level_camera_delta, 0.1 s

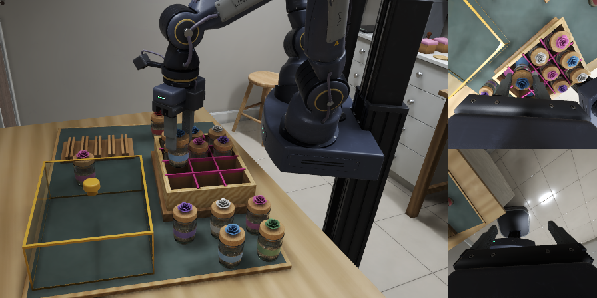R -67 261 1329, 0 100 0, 6 0 100, 110. L -64 385 726, 0 100 0, 51 0 86, 44. Base. Camera 1384, 3 48 87, 100 -7 0

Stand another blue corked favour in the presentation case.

R500500500500500500500 L499509500500500500491 B500500500
